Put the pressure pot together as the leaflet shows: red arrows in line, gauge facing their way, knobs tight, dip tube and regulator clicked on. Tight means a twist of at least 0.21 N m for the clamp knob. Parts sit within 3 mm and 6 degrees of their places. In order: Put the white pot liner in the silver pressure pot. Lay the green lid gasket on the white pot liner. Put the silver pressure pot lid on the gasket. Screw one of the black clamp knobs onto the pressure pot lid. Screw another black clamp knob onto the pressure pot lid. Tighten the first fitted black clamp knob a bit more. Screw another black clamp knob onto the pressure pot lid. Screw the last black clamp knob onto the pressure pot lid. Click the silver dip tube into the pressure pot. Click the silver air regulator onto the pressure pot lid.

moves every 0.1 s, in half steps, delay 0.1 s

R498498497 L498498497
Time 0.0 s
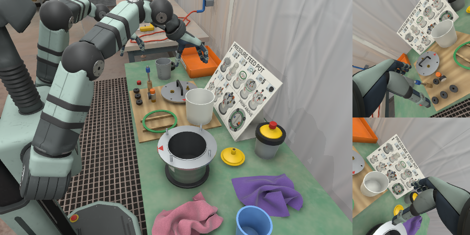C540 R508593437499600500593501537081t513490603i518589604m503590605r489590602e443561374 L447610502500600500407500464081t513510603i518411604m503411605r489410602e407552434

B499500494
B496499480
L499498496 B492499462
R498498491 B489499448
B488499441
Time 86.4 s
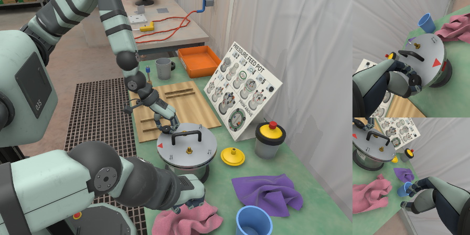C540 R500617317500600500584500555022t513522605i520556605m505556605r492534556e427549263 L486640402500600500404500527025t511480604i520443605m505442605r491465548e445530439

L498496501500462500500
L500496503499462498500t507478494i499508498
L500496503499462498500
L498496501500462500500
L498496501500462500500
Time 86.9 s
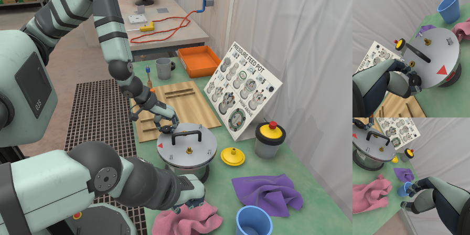C540 R500617317500600500584500555022t513522605i520556605m505556605r492534556e427549263 L486640402500600500401500489025t510481604i520444605m505442605r491464547e445531429

L498496501500462500500
L498496501500462500500e506516478
L498496501500462500500e512524489
L497496500500462500500e515530493
L497496500502462499500e515530493
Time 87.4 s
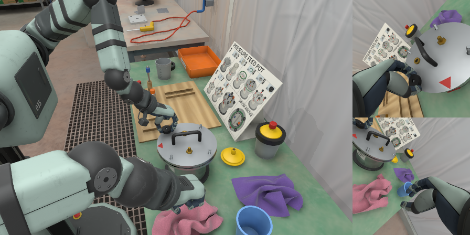C540 R500617317500600500584500555022t513522605i520556605m505556605r492534556e427549263 L486640402500600500410500456025t511480604i520444605m505441605r491464547e447535422

L497496500500462500500t506478493i498509497
L497496500500462500500
L497496500500462500500
L497496500500466500500
L497496500499478498500
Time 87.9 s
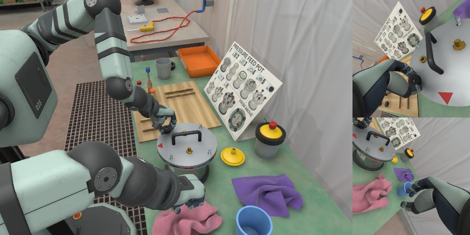C540 R500617317500600500584500555022t513522605i520556605m505556605r492534556e427549263 L486640402500600500431500427025t512480604i520443605m505441605r491464547e449541418

hold
hold
L497498502500500500500
hold
hold
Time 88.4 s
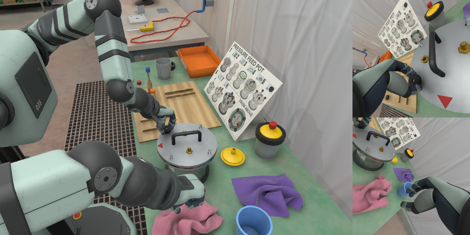C540 R500616317500600500584500555022t513522605i520556605m505556605r492534556e427549263 L486640402501600500436500423025t513480604i520443605m505441605r491464547e449542416

Lt503479494i499511497
Lt502482495i499509497m500510496
Lt501492499i499504499m500504499
Lt500500499i499500500m500499500
L497498500t500500499i500499500
Lt501500500i500499500m500499500
Lt501500500i500499500m500499500
Lt500502500i500498500m500498500
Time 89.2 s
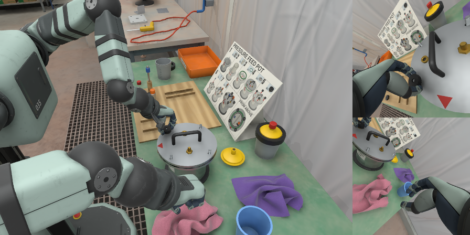C540 R500617317500600500584500555022t513522605i520556605m505556605r492534556e427549263 L486640402500600500436500423030t513482604i520440605m505439606r491464547e449542416

Lt500506500i500494500m500494500r500501502
Lt500508500i500492500m500492499r500501504
Li500494500m500495500r500502505
Lt500503500m500498500r500501505
Lr500501504
hold
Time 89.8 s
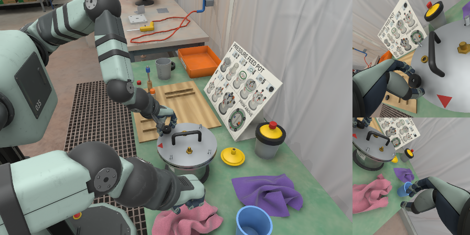C540 R500617317500600500584500555022t513522605i520556605m505556605r492534556e427549263 L486640402500600500436500423045t513489604i520433605m505432605r491466553e449542416

Lr500500502
L497496502
L498476504
L499452508
L493452538500506500500
L487470575498512501500
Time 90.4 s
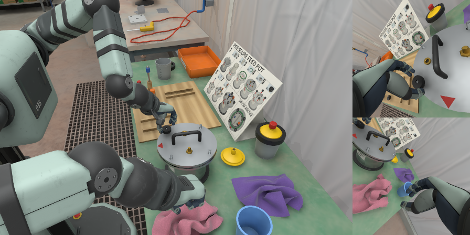C540 R500617317500600500584500555022t513522605i520556605m505556605r492534556e427549263 L486635402500600500436500423045t513489604i520432605m505432605r491466555e448538418

L485488599498516501500
L484498608500518500500
L482502609500518500500
L483504606500518500500e478492607
L481502607500518500500e470498613
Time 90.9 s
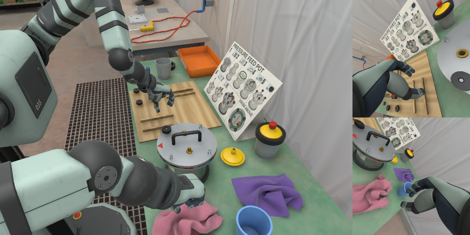C540 R500616318500600500584500555022t513522605i520556605m505556605r492534556e427549263 L484632427500600500426500433045t513489604i520432605m505432605r491466555e444530441

L478504607501518502500e458500617
L474504608500518500500
L471504605500518500500
L464502605498518501500
L460502603498518501500
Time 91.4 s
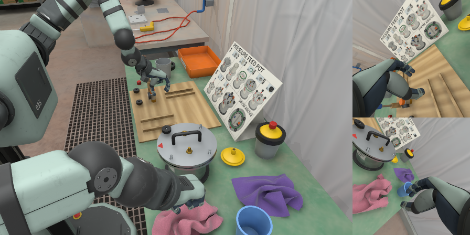C540 R500617317500600500584500555022t513522605i520556605m505556605r492534556e427549263 L479632453500600500417500445045t513489604i520432605m505432605r491466555e431530472

L455504599500518500500
L453504596501518502500
L451504590500518500500
L451504580500518500500e373554551
L452508569498518501500e420498511
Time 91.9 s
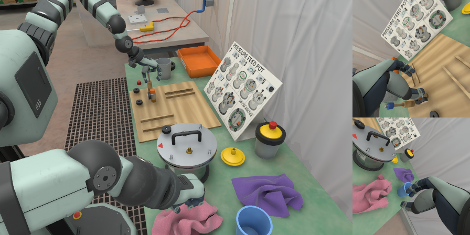C540 R500616318500600500584500555022t513522605i520556605m505556605r492534556e427549263 L468633482500600500408500460045t513489604i520432605m505432605r491466555e397541499

L452504566501516502500e472438473
L451500568503512500500e501424462
L446502571500514500500e505442466
L438504580499516498500e506464478
L433514586499516498500e513488490
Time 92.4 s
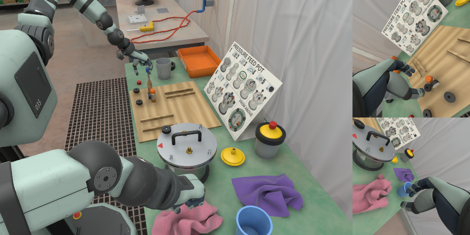C540 R500616317500600500584500555022t513522605i520556605m505556605r492534556e427549263 L457634499499600500404499472045t513489604i520432605m505432605r491466555e387531495

L435530582500516500500e525512506
L448556564500512500500e537542522
L462580546e543566533
L478594524e528582537
L490598510
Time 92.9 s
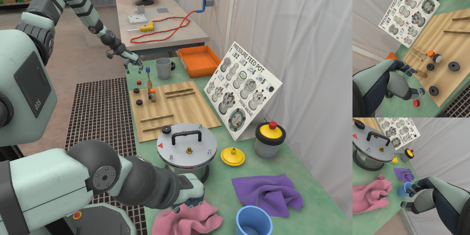C540 R500616318500600500584500555022t513522605i520556605m505556605r492534556e427549263 L442643519499600500401499486045t513489604i520432605m505432605r491466555e394537498

L496582501
L496562498
L498532497
L498512497
hold
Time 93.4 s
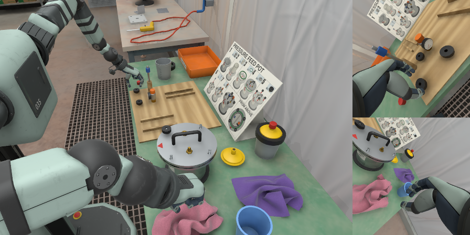C540 R500616318500600500584500555022t513522605i520556605m505556605r492534556e427549263 L440665522500600500401500486045t513489604i520432605m505432605r491466555e393554505

hold
hold
hold
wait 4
L499514506t500497500i500502500m500503500
L500530513t500495500
